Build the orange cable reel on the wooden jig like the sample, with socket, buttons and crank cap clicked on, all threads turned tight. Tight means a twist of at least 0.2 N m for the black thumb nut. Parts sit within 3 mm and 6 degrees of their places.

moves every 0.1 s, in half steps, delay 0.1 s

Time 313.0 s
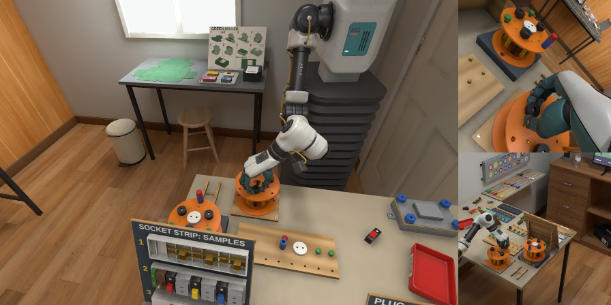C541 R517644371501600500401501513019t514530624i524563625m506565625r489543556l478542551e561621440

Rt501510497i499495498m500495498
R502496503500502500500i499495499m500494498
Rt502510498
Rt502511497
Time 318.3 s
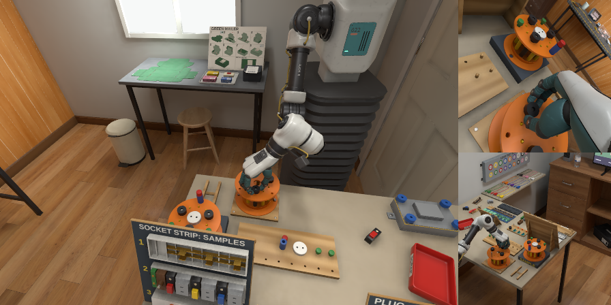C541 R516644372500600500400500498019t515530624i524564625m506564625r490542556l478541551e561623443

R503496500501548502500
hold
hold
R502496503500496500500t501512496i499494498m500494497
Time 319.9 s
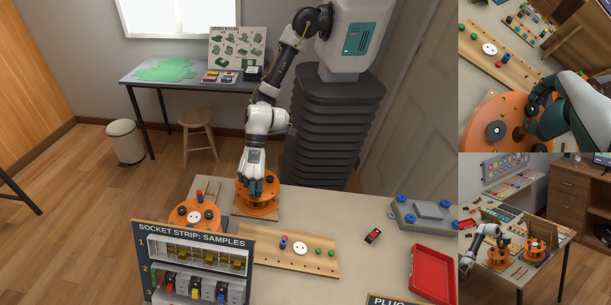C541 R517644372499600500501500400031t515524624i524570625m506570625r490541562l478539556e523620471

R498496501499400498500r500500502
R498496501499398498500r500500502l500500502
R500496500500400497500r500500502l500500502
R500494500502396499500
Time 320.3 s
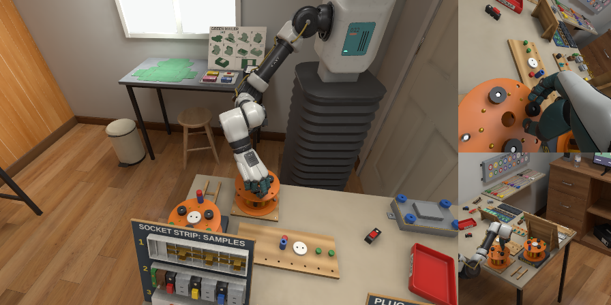C541 R516644373499600500568501427031t515524624i524570626m506570625r490541564l478539558e516612462

R502496499500392500500
R502496499499410498500
R503494500500452500500
R502494503501486502500
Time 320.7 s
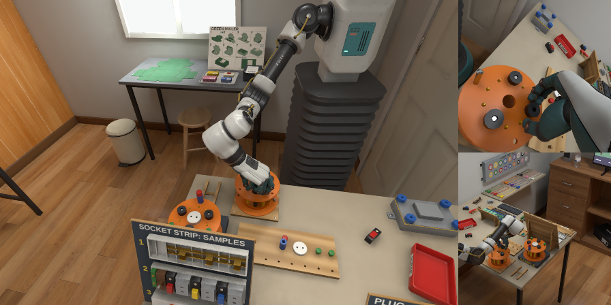C541 R516644372500600499599499486031t515524624i524570626m506570625r490541565l478539559e522606444

hold
R501496504
hold
Rt500503501i500494500m500495500
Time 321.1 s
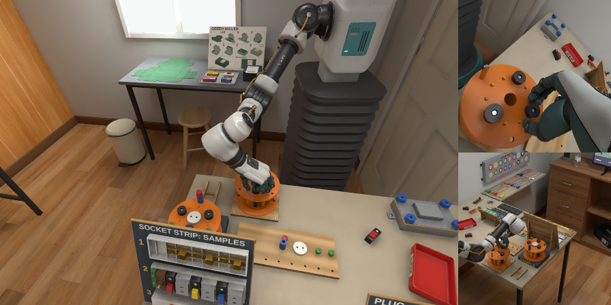C541 R516644372500600500599500488031t515524624i524570626m506570625r490541565l478539559e522606443

hold
Rt500504500i500494500m500495500
R501496502i500499500m500499500
Rt500505499i499498499m500498499
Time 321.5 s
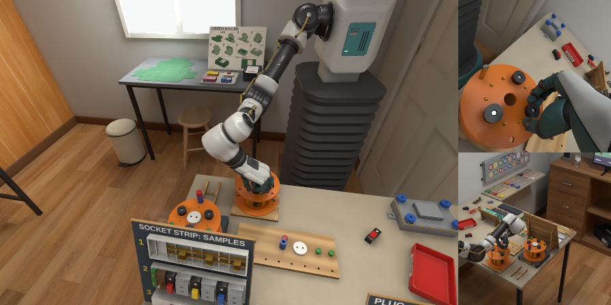C541 R516644372500600500599500488023t515528624i524564626m507567626r490541565l478539559e523606443

Rt501510497i499495498m500495498r500500497l501500498
R501498502500506500500t501512496i499494498m499493497
R501498502500542500500t501511497r500500497l501501497
R501496502500584500500i499494499r500500497
R501496502498604501500t501512497i499492498m500493498l501500498
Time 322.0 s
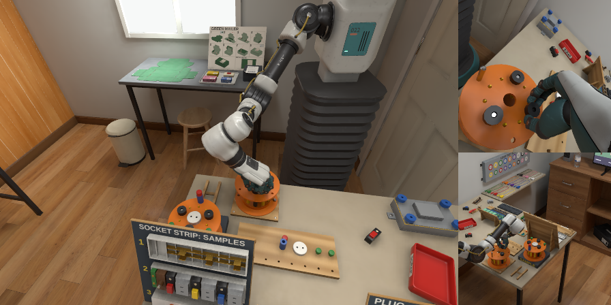C541 R516644372500600501595501468020t515530624i524564625m506566625r490541562l479540556e518609453

R501498502498606501500t501514496i499491497m500491497r500500497l500500498
R503498500500604500500t501515496i498490497l500500498
R503498500500604500500r500501497l500500498
R503498500498602501500t501515495i498491497l500501498
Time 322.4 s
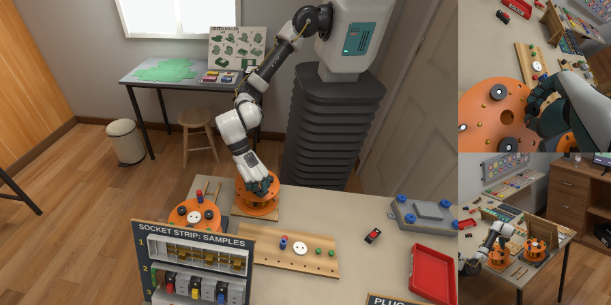C541 R516644372500600501546501411019t515531624i524563625m506566625r490541559l479540554e517616469

R502498499498602501500r500501498l500501498
R502498499501604502500
R500498500501606502500
R500498500501608502500r500501499l500501499
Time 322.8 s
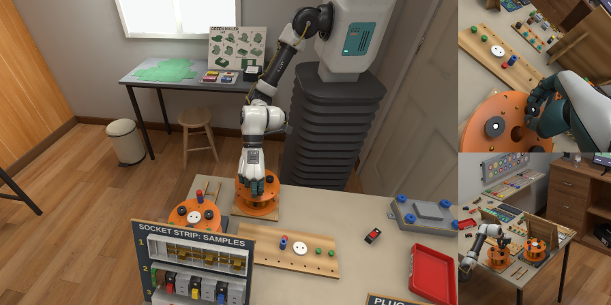C541 R517644372501600500473501404019t515531624i524563625m506566625r490542557l478541552e537627467

R500498500502612503500
R501498502502610503500
R501498502502610503500
R500498500501614502500
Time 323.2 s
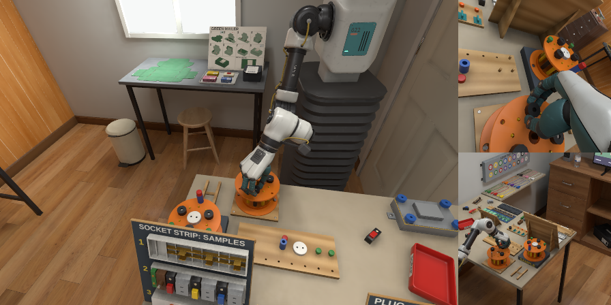C541 R517644372501600500411501454019t514530624i524563625m506565625r490543556l478542551e557627453

R500498500501612502500
R501498502501598502500
R501496502501556502500
hold
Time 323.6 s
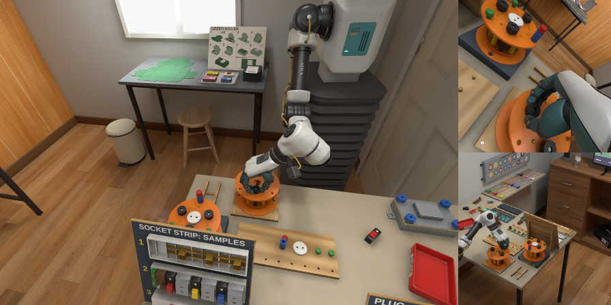C541 R516644371500600500404500526019t514530624i524563625m506565625r490543556l478542551e561620438

R501496504500502500500
hold
Rt502511497i499495498m500495498
R501496502500496500500t500503500i500499500m500499500
